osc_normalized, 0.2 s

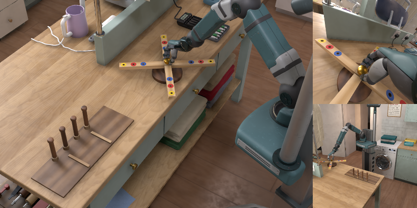R 700 -1 85, 15 29 -94, 90 -44 0, 20, tips 6 30 122, 23 65 125, 7 65 125. Camera -442 1052 1358, 53 -46 -71, -65 -76 1

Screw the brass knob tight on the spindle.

[-0.002, -0.001, -0.004, 0.098, -0.055, -0.117, 0.93, 0.008, -0.002, 0.001, 0.003, -0.010, -0.004, -0.003, 0.000, -0.006]
